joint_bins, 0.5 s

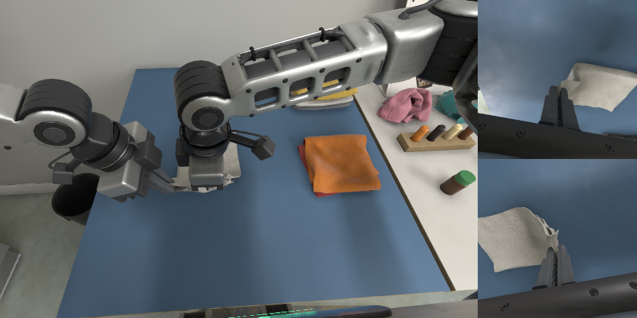R joints 86 13 -100 110 79 -78 10, 338 31 162, 7 7 -100, -100 1 -7, 3. L joints 89 53 -107 129 80 -57 -15, 333 110 161, 4 -34 -94, 100 -1 5, 3. Torso joints 443. Base. Head -5 55. Camera 112 -6 545, 57 -5 -82, -9 -100 0

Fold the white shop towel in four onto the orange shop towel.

144 136 147 112 149 118 101 0 149 122 145 109 162 113 109 6 131 128 128 128 128 128
